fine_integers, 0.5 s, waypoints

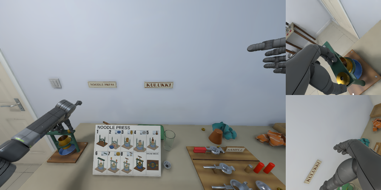R 353 -301 694, 87 45 -21, 43 -89 -15, 96, tips 15 -12 123, 21 106 124, 4 106 125, -13 107 122, -28 104 102. L 557 524 225, 1 -1 -100, -18 -98 1, 61, tips 19 0 124, 24 -76 125, 7 -76 125, -10 -41 66, -21 -39 59. Base. Camera 84 -1 692, 91 2 -40, 2 -100 0
35296,-30095,69419,-21513,-3498,-16705,9600,1494,-1203,12306,2112,10566,12424,394,10634,12532,-1255,10669,12162,-2815,10437,10222,55742,52403,22522,31204,-2895,108,6107,1933,20,12412,2407,-7589,12529,673,-7585,12519,-1023,-4069,6626,-2121,-3937,5915,0,0,0

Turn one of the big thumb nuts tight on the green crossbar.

35291,-29614,69517,-21539,-3525,-16711,9600,1492,-1200,12307,2112,10562,12425,393,10631,12533,-1256,10666,12164,-2815,10434,10224,58345,51915,22385,31267,-2816,97,3295,1483,-2876,12292,2403,-7539,12523,668,-7562,12511,-1026,-4069,6642,-2158,-3938,5845,-39,68,27
